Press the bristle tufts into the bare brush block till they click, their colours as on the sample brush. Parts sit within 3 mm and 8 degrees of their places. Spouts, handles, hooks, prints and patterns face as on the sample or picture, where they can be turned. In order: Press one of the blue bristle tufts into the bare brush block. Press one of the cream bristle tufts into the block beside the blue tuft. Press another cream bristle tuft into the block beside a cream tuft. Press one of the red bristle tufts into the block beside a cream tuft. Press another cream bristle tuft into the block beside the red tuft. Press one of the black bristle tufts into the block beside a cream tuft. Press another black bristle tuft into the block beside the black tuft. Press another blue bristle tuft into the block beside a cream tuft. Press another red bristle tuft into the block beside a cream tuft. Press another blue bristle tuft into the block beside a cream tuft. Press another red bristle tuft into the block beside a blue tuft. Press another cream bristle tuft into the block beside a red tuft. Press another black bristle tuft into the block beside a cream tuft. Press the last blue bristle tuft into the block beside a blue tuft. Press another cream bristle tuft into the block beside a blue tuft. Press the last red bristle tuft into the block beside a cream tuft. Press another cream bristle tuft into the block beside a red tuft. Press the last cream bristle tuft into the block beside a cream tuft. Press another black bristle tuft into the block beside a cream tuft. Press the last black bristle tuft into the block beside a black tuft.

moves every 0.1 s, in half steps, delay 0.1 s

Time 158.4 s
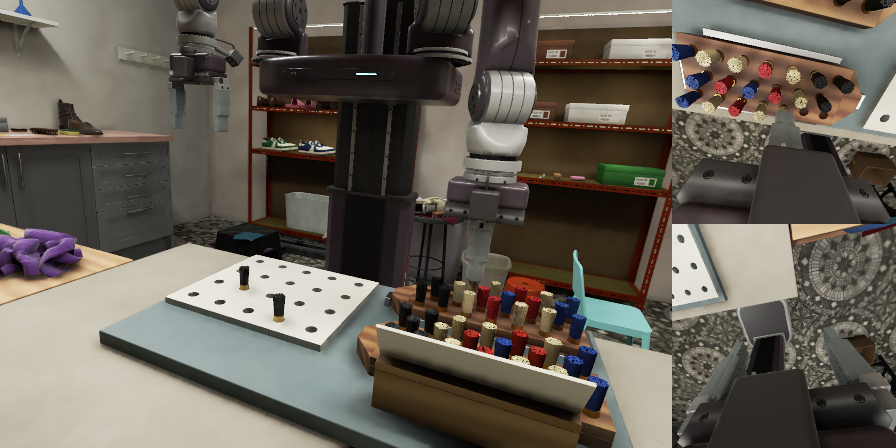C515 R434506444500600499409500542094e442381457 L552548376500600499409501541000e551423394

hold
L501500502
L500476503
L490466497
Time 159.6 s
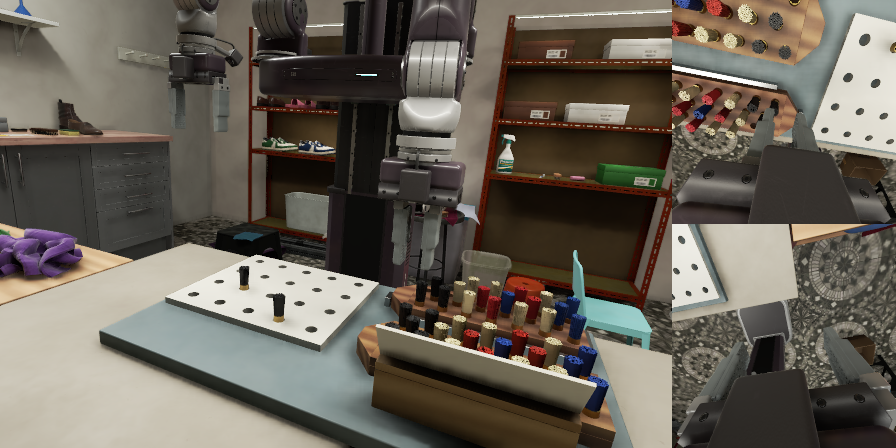C515 R435506443500600500409500542094e442381457 L526542369501600500409501541025e533420396

L391498476
L389500474
L395506475
L410518479
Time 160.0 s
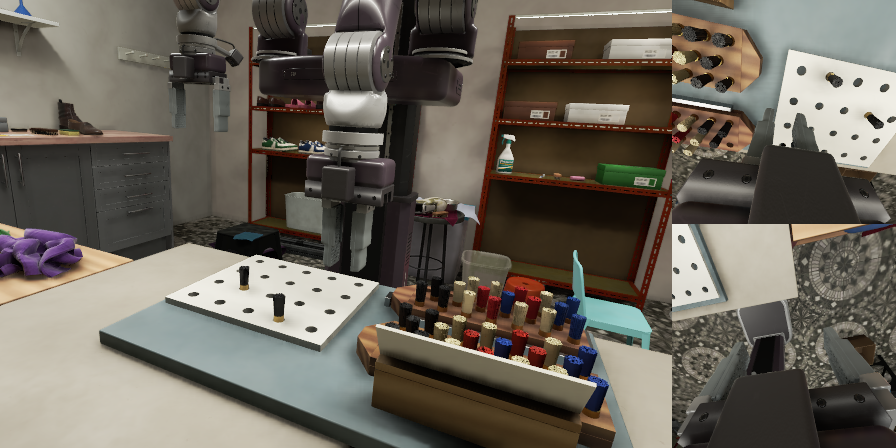C515 R435506443500600500409500542094e442381457 L504543364501600500409501540025e519425397

L428532483
L456544490
L478550497
L492546499
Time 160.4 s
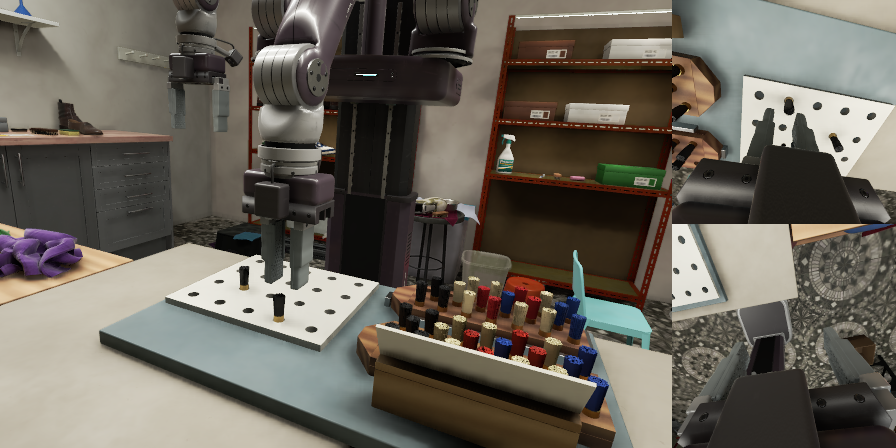C515 R434506443500600500409500542094e442381457 L489549360501600500409501540025e511436398

L499536498
L503520500
hold
hold
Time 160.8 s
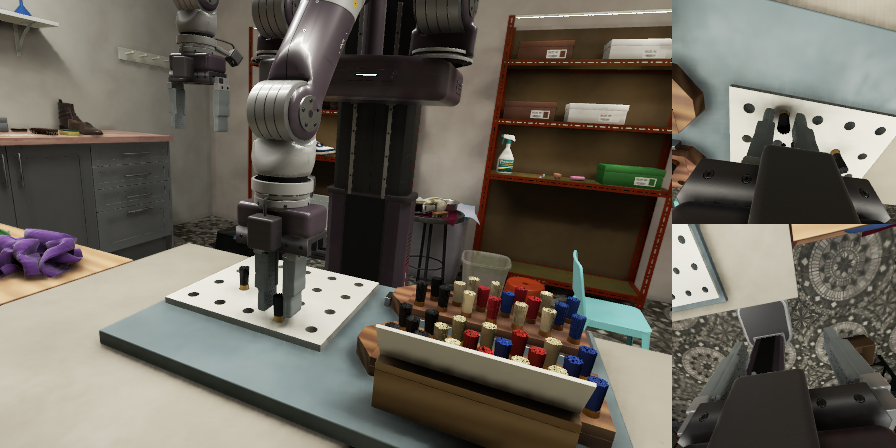C515 R435506443500600500409500542094e442381457 L488557360500600500409500541025e510444398

hold
L501498502500500500475
hold
hold
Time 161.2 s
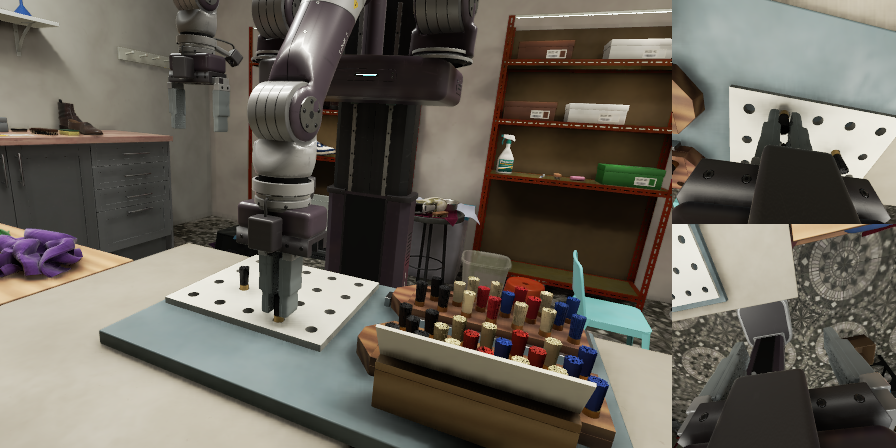C515 R435506443500600500409500542094e442381457 L488557360500600500409500540014e511444398

hold
L501494502
L501478502
L501458502
L511436505
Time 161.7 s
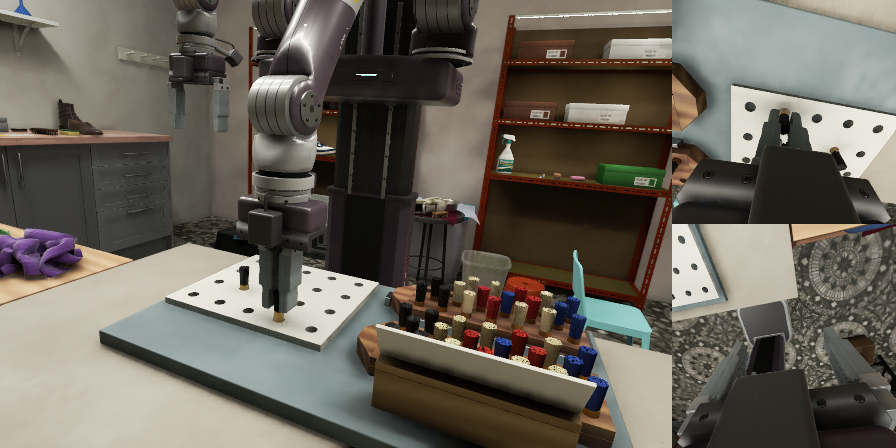C515 R435506443500600500409500542094e442381457 L488554360500600500409500541013e511443398

L524426509
L550436518
L574458527
L591480533
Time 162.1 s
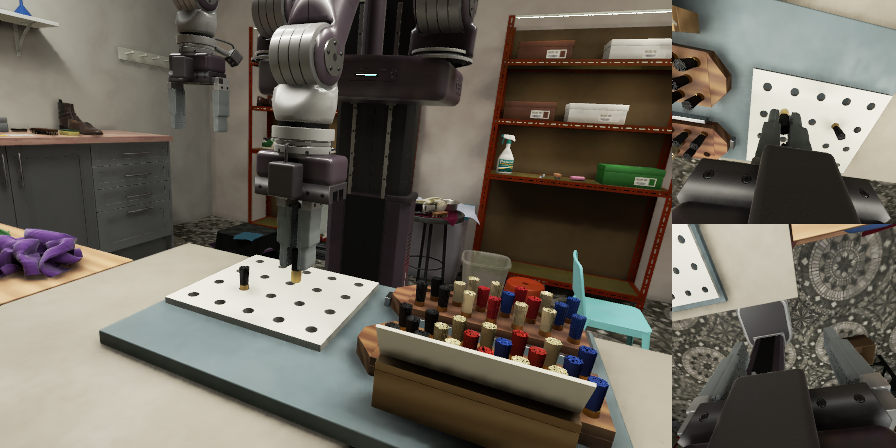C515 R434506443500600500409500542094e442381457 L495541362500600499409500541013e513428398

L598494532
L601500533
L601500533
L600500536
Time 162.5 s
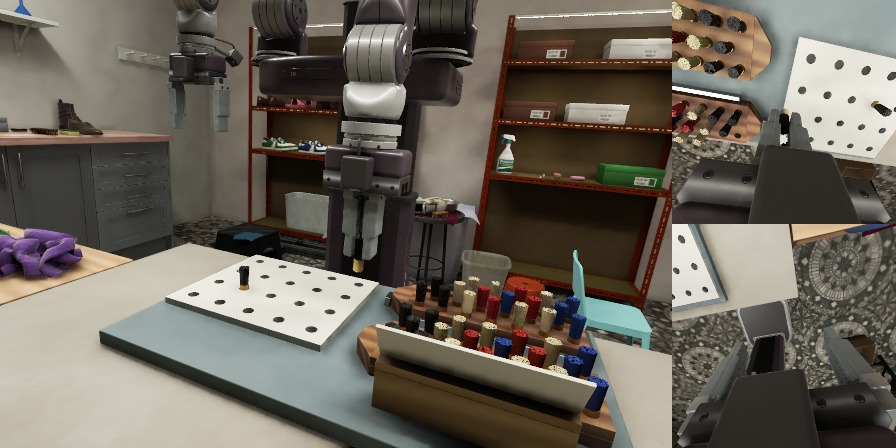C515 R435506443500600500409500542094e442381457 L514540368499600500409499540013e524419398

L600500536
L600502536
L598506532
L582520527
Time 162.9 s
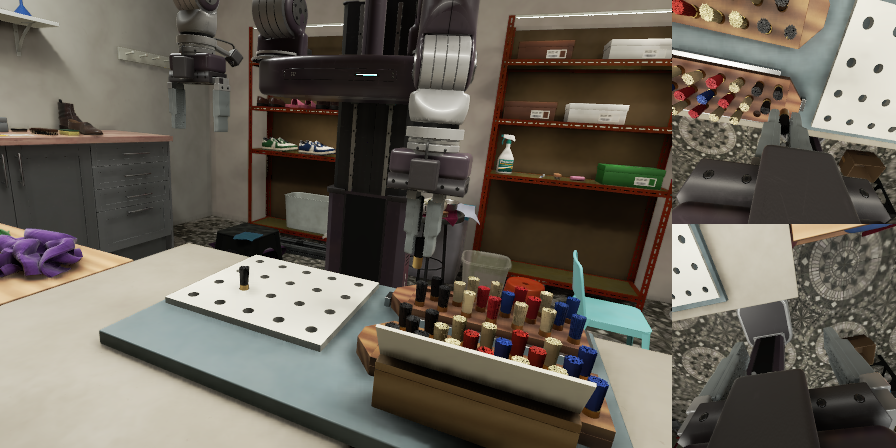C515 R435506443500600500409500542094e442381457 L534540375499600500409499541013e537416397

L560532521
L534538512
L515536507
L505524504
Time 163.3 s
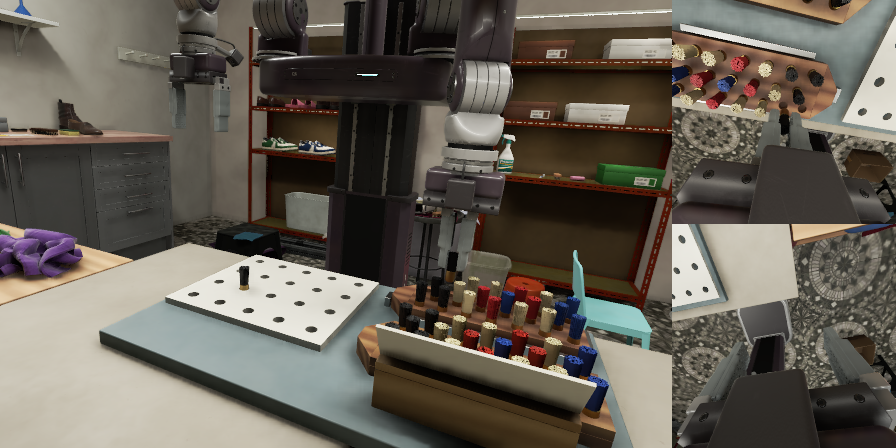C515 R435506443500600500409500542094e442381457 L545547379500600501409499541013e546420395

hold
hold
hold
L500500503
